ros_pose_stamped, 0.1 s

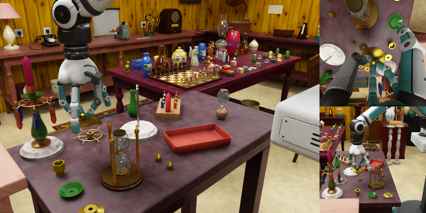R 605 361 154, -1 0 -100, 81 58 -1, 13, tips 0 -14 146, 89 -29 145, 9 13 146, -8 12 146, -89 -29 145. Camera -24 628 433, 71 -60 -37, -65 -76 0
pose: {position: {x: 0.6050, y: 0.3612, z: 0.1539}, orientation: {x: -0.457, y: -0.889, z: 0.002, w: 0.004}}
gripper: {position: 0.0133}
thumb: {thumb_x: 0.0000, thumb_y: -0.0142, thumb_z: 0.1461}
index: {index_x: 0.0890, index_y: -0.0287, index_z: 0.1447}
middle: {middle_x: 0.0092, middle_y: 0.0125, middle_z: 0.1461}
ring: {ring_x: -0.0081, ring_y: 0.0116, ring_z: 0.1463}
little: {little_x: -0.0886, little_y: -0.0290, little_z: 0.1452}

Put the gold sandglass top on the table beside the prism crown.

pose: {position: {x: 0.6150, y: 0.3640, z: 0.1015}, orientation: {x: -0.511, y: -0.860, z: 0.001, w: 0.000}}
gripper: {position: 0.0000}
thumb: {thumb_x: 0.0000, thumb_y: -0.0007, thumb_z: 0.1381}
index: {index_x: 0.0891, index_y: -0.0287, index_z: 0.1447}
middle: {middle_x: 0.0028, middle_y: 0.0034, middle_z: 0.1400}
ring: {ring_x: -0.0009, ring_y: 0.0014, ring_z: 0.1392}
little: {little_x: -0.0886, little_y: -0.0290, little_z: 0.1451}
